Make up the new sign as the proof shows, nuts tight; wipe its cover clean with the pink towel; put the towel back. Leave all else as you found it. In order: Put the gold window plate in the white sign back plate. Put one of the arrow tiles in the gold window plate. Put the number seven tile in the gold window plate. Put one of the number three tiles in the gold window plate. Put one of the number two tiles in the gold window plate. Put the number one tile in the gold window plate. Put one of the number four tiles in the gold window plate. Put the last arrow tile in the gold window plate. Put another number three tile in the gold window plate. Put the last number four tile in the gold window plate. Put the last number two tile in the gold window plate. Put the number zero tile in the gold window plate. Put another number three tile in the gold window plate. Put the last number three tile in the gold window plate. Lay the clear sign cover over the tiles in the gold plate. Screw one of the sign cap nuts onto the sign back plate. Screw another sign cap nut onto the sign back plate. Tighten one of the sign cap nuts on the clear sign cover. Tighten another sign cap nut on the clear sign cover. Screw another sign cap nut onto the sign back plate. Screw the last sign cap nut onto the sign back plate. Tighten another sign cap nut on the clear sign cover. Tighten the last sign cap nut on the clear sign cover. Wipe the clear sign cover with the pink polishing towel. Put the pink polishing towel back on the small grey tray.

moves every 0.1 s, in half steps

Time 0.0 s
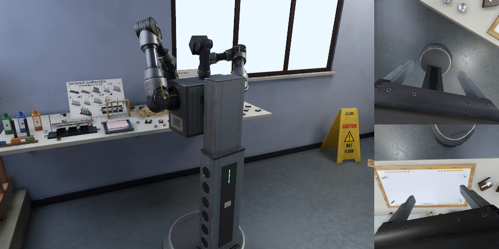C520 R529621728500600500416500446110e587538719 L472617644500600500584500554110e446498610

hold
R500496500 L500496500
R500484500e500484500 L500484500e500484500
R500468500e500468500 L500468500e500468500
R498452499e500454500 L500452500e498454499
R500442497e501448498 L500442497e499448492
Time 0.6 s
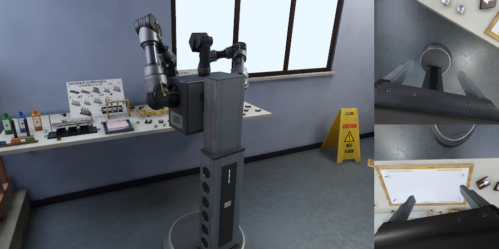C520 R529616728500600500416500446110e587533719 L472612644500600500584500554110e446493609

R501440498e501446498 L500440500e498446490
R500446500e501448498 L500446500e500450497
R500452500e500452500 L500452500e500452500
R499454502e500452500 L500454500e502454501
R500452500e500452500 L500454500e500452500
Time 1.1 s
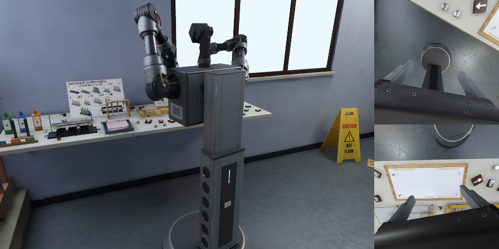C520 R529603728500600500416500446110e588521718 L472599645500600500584500554110e445481608

R500454500e500454500 L501456498e500454503
R501454498e500454500 L501454498e499454502
R500458500e499456502 L500456500e500456503
R500466500e499460504 L499466502e502458510
R500480500e499474504 L500482500e503474512
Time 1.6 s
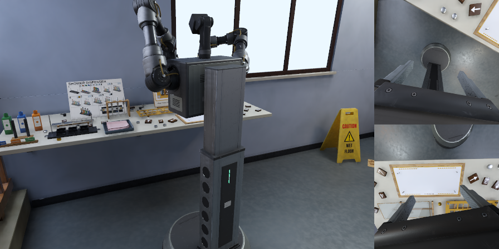C520 R529593728500600500416500446110e587510718 L472588644500600500584500554110e446471609

R500494500 L500494500
hold
hold
hold
hold
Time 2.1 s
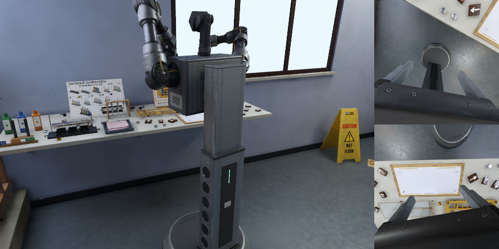C520 R529593728500600500416500446110e587509719 L472588645500600500584500554110e446469610

B500500493
B500500478
R503500500 B500500459
B500500444
B500500434
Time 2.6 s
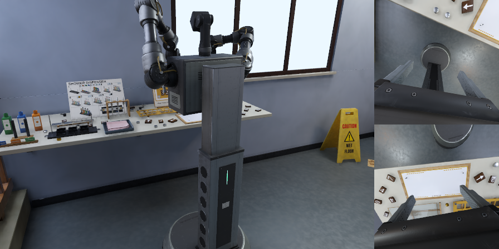C520 R542592727500600500411500455110e600509712 L478588650500600500589500545110e448469618

R506498499 B500500432
R501498498 B500500435
L498500499 B500500446
B500500460
B500500478
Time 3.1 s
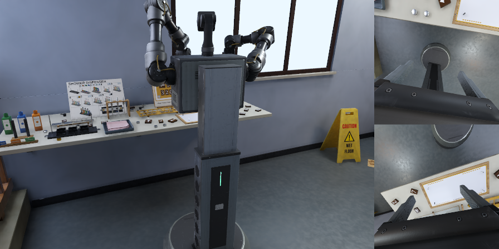C520 R572592720500600500403500474110e625509693 L493588658500600500597500526110e457469633

R494500501 B505500493
L496500499 B518500500
R493500505 B535500501
B547500500
B550500501
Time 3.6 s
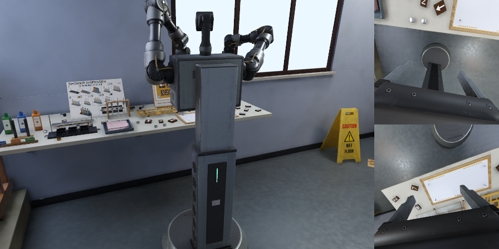C520 R571591727500600501403500476110e623509704 L491587666500600501597500525110e454469646

B544500500
B531500500
B513500498
B502500490
B499500474
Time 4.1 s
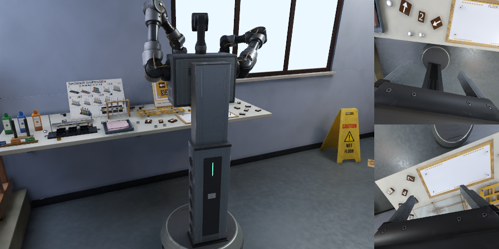C520 R568593745500600499403500476110e621509716 L487588684500600499597500524110e451469659

R505496491 B499500456
L504502508 B500500441
R505506509 B500500433
B501500430
B500500432
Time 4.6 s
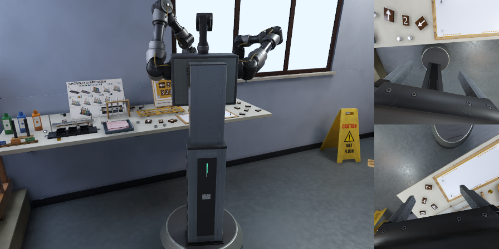C520 R595593732500600499400500497110e640509693 L503588689500600500600500504110e463470672

L499496492 B500500439
B499500452
B500500467
L496502505 B500500485
R495500506
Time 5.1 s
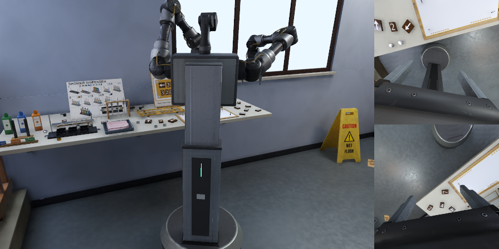C520 R612592718500600500401500512110e652509673 L515588690500600500599500489110e473469679

hold
R496498499
hold
hold
hold
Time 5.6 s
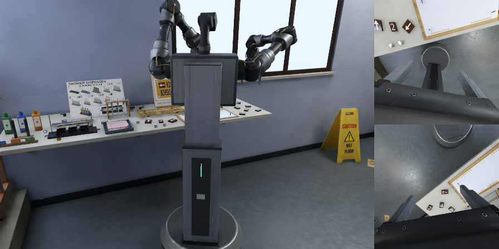C520 R611592718500600500401500512110e651509674 L515588689500600500599500489110e472469679

hold
hold
hold
hold
hold
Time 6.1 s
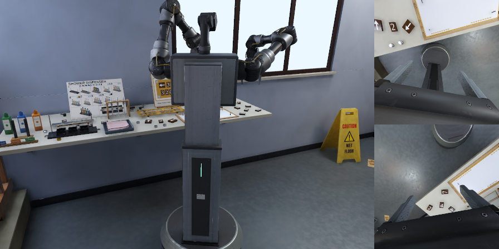C520 R611592718500600500401500512110e651509674 L515588689500600500599500489110e472469679

L493504509500494500460
L482508519500486500460e479512529
L465518541500470500460e455528559
L447526560500458500500e433546584
L431536583500442500460e406568604
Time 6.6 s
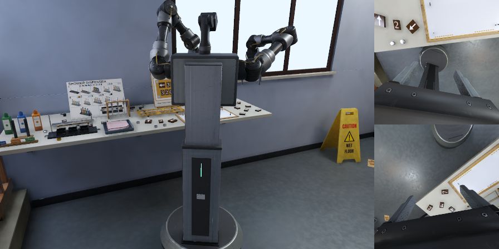C520 R612592718500600500401500512110e651509674 L509591696500600500600500505082e465474689

L419542594500434500464e391582605
L416548599500430500500e383598598
L413550599502428501500e387604581
L414552598502428501500e393604566
L415554596502430501500e404600549
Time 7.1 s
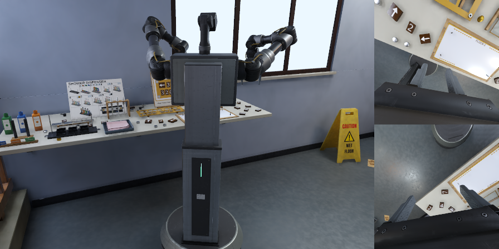C520 R611592718500600500401500512110e651509674 L490602719501600499582500558046e438496710

L417556597502430501500e418592535
L417560597502430501500e425592527
L417560597502430501500e437588521
L418562596502432501500e448582517
L421566596502432501500e459584516
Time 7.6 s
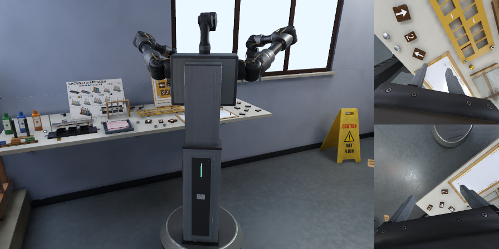C520 R611592718500600500401500512110e651509674 L470616741500600499538501592046e421518716

L421568596502432501500e470580515
L422568594502434501500
L423568592504434501500
L430570587504440501500
L438568578503446500500
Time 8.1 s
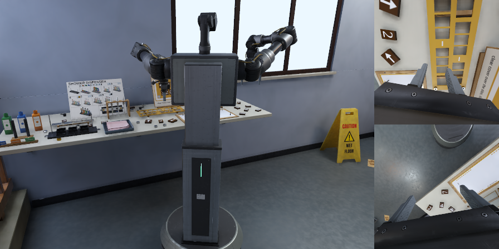C520 R611592718500600500401500512110e651509674 L452632762500600499485501599046e417535720

L453560559503460500500e507568513
L468550543503472500500
L484536523503484500500
L496522512
hold
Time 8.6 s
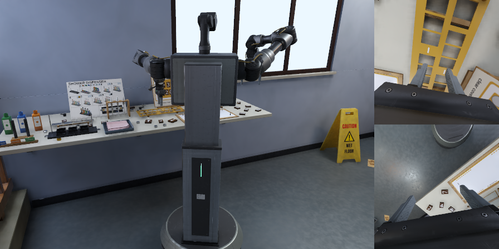C520 R611592718500600500401500512110e651509674 L444644771501600499464501593046e419546722

L502502501
hold
hold
L500506500
L500514500
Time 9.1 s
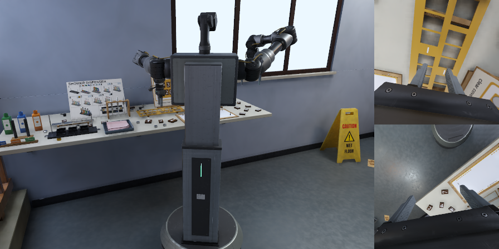C520 R611592718500600500401500512110e651509674 L444644771501600500464500593046e419546722

L500530500500502503500
L500542500
L500550500
L499546502
L500536500
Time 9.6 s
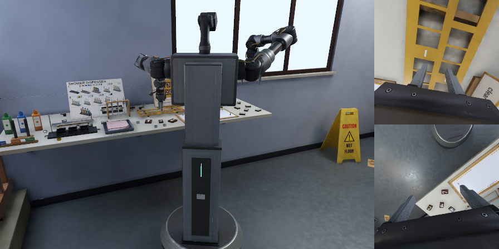C520 R611592718500600500401500512110e651509674 L444654771499600500465500594046e421553723

L500522500
hold
L500502500
L500500500
L500500500500500500460
L500500500500500500460
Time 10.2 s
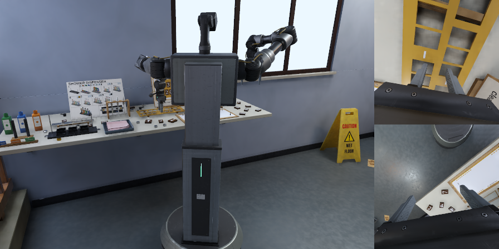C520 R611592718500600500401500512110e651509674 L444656771499600500465500594044e422555723

L500500500500500500460
L500500500500500500463
hold
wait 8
L500492500
L501482498
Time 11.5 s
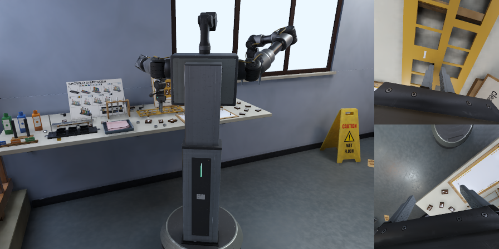C520 R611592718500600500401500512110e651509674 L444656771499600500465500594016e422555723

L510468498
L522456492
L547452486
L570456479
L597466472
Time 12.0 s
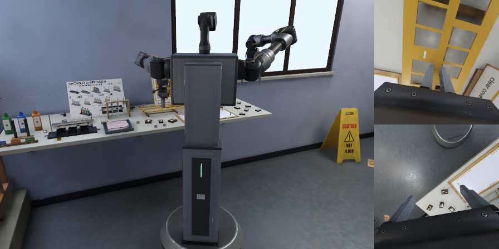C520 R611592718500600500401500512110e651509674 L452647769499600500465499594016e423549724

L612474469
L620480468
L622482467
L620486465
L620490465
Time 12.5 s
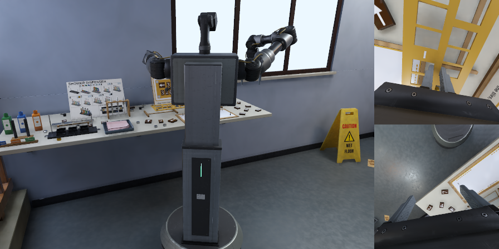C520 R611592718500600500401500512110e651509674 L479643762499600500464499593016e436547728

L621494464
L620496465e589500510
L623500465e597500506
L622502467
L620506465
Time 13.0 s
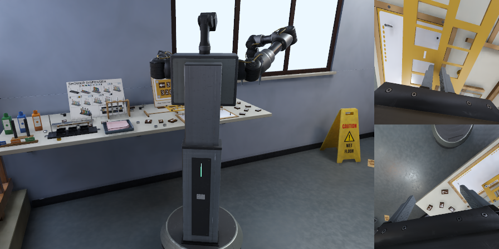C520 R611592718500600500401500512110e651509674 L508642754499600500465500593016e458548730

L620508465
L614516466
L603518470
L580524477
L557526484
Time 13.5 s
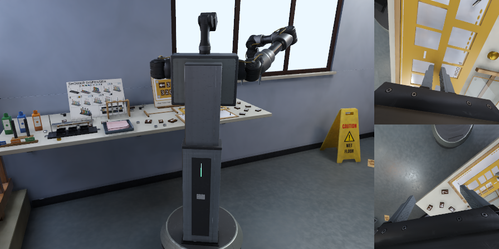C520 R612592718500600500401500512110e651509674 L533646747499600500465500594016e482553727

L529524493
L511518496
L500510500
hold
hold
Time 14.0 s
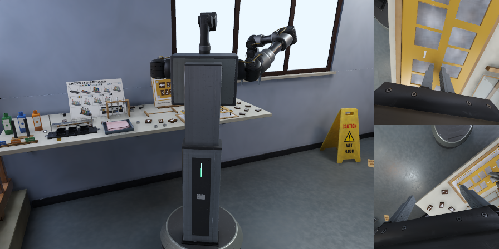C520 R611592718500600500401500512110e651509674 L537651746499600500465500594016e486556725

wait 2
L498500499
L498504499
L500508500
L500510500
L500510500
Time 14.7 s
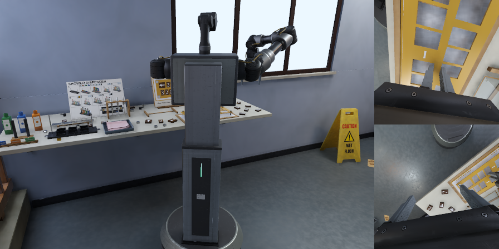C520 R611592718500600500401500512110e651509674 L537652746499600500465500594016e486557725

L500510500
L500508500
L500506500
hold
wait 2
L498500499
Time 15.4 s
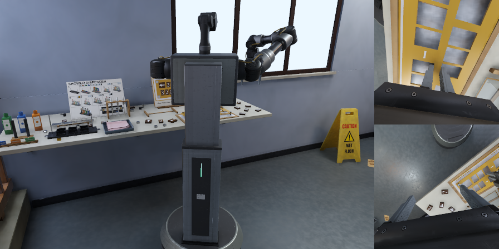C520 R611592718500600500401500512110e651509674 L537654746499600500465500594016e486558725

L498504499
L498510499
L500512500
L500514500
L500514500
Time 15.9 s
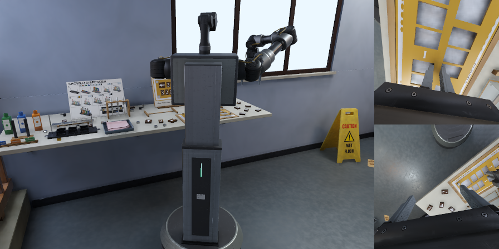C520 R611592718500600500401500512110e651509674 L537657746499600500465500594016e487560725

L500512500
L500508500500500500516
L500504500
hold
hold
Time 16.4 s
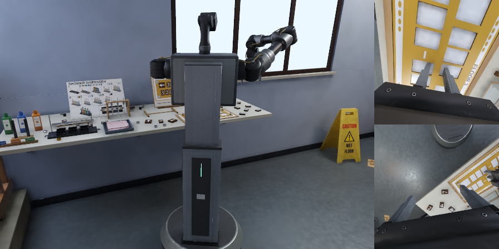C520 R611592718500600500401500512110e651509674 L537658746499600500465500594032e487561724

hold
L498494499
L498486499
L500468500
L500454500
L500432500501498498500
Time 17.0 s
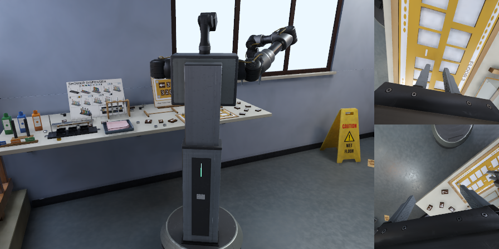C520 R611592718500600500401500512110e651509674 L537652746499600500465500594032e486558725

L498416499501496498500
L500410500e486426504
L498418499498496499500e493428499
L500438500e497446498
L498458499e500468497
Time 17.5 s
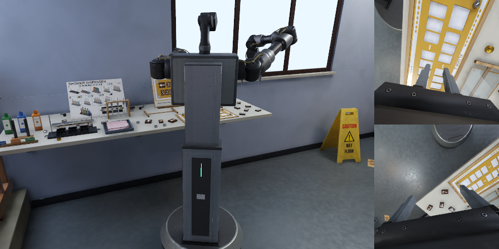C520 R611592718500600500401500512110e651509674 L537634746501600500462500593032e483543726

L500480500
hold
hold
hold
hold
B500500505
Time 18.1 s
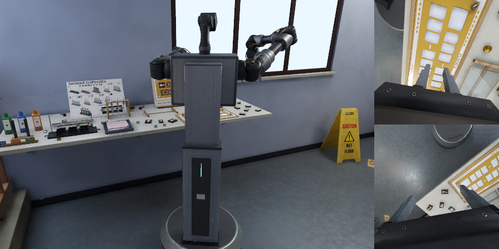C520 R611592718500600500401500512110e651509674 L537632746501600500462500593032e483541726

B500500519
B500500538
R495500503 L494500501500498500500 B500500550
R492498504 L492500501 B500500551
B500500541
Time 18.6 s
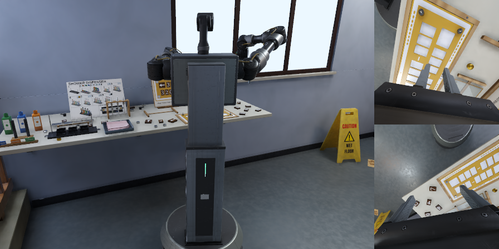C520 R594592731500600500400500497110e642509690 L517633747500600500449500586032e468541720

L501498498 B500500522
hold
R509502495 L510498498
hold
hold
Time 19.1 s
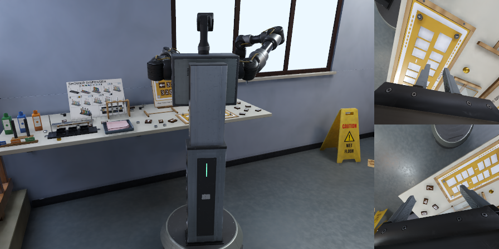C520 R593593732500600500400500495110e639509695 L515632747500600500447500585032e464541718

hold
hold
R500498500
hold
hold
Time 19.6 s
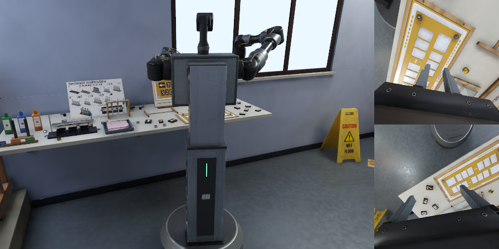C520 R593592732500600500400500495110e639509695 L515632747500600500447500585032e465541718

hold
hold
R503510505500502500460 L488498496500496500531
R510526510500506500460 L473498489500492500500
R520554523500510500460 L445498479500482500500e436484503
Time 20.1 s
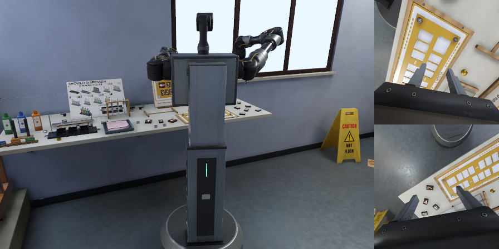C520 R594595733500600500400500497086e639510695 L511632745500600500444500583058e462541718

R525578536500514500470 L418498471500474500500e412480501
R534602547500518500500 L392498459500466500500e383480496
R536616554500522500500 L377500452500460500500e372492490
R540626555501524498500 L369502449498458499500
R539628554503524500500e498594534 L368504451497456500500
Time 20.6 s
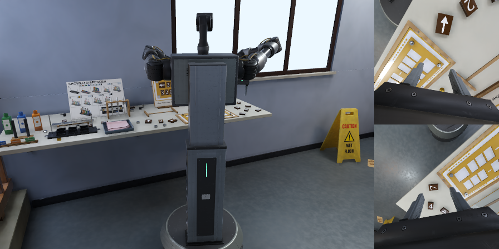C520 R602621745500600499401500513063e639525703 L485632735501600501422500563063e436538717

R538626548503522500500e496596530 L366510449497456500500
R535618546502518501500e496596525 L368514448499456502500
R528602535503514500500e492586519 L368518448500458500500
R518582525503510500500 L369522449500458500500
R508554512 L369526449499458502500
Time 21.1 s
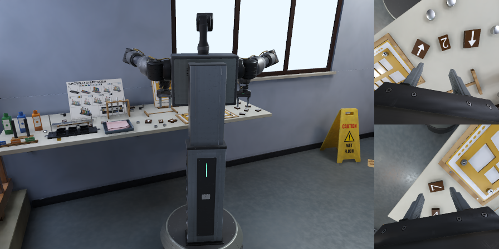C520 R608645754500600500403500526063e638546708 L454636723500600501405500531063e405541705

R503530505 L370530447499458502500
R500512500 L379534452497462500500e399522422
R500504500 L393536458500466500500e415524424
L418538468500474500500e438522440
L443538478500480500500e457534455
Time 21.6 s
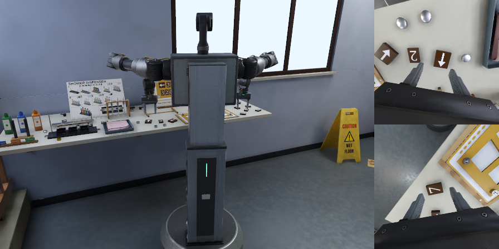C520 R608648754500600500403500526063e637549709 L429644713500600500400500504063e383547688

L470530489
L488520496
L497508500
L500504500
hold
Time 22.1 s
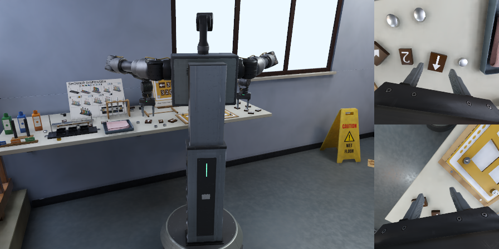C520 R609648754500600500403500526063e637548709 L426648712500600500400500501063e380551685

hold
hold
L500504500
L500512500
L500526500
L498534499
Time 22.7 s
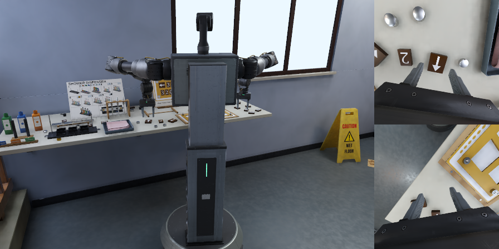C520 R609648754500600500403500526063e637548709 L426650713500600500400500501063e380553685

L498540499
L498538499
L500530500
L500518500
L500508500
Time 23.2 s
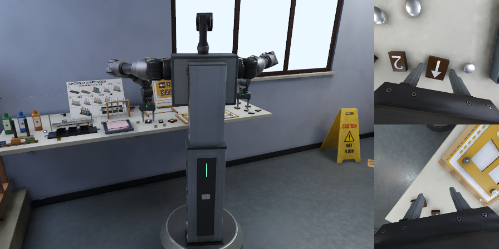C520 R608648754500600500403500526063e637548709 L426658713500600500400500501063e381557686

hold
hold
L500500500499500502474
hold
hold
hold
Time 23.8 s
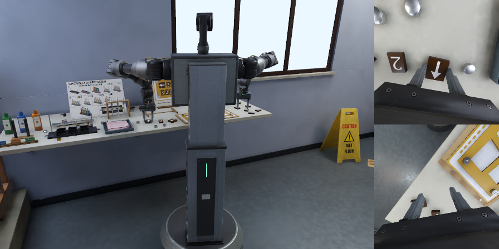C520 R609648754500600500403500526063e637548709 L426658712500600499400500501047e382558686

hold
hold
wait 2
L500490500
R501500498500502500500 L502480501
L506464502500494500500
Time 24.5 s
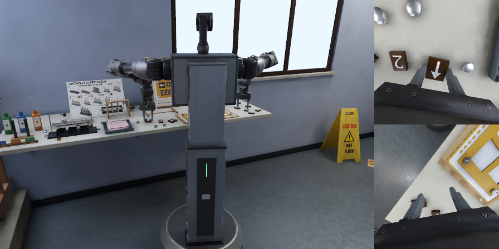C520 R609648754500600500404500526063e637548709 L426656713500600500400500501047e381557686

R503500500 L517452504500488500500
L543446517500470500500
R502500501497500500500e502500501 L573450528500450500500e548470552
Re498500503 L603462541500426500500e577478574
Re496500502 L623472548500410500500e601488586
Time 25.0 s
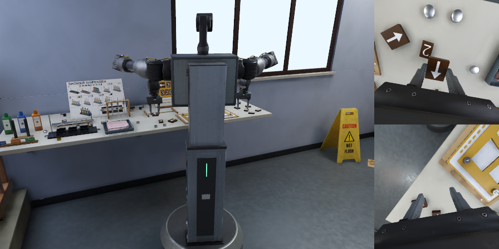C520 R609648754500600499404500527063e637549709 L441645718500600500407500464047e389551694

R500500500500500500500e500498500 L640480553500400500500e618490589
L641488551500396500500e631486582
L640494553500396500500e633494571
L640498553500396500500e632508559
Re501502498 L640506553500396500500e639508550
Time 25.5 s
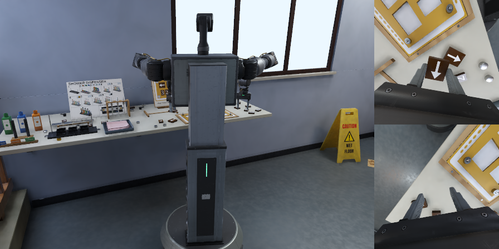C520 R609648754500600499404500527063e637549709 L474644731500600499465499406047e419550713

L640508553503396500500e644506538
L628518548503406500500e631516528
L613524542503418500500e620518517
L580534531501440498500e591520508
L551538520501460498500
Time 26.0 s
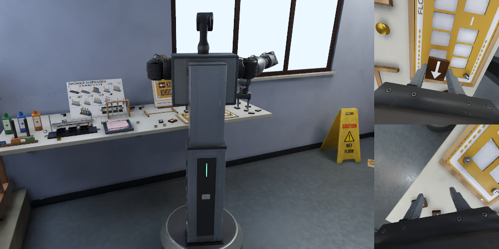C520 R609648754500600499404500527063e637548709 L500649741500600500530500405047e449553719

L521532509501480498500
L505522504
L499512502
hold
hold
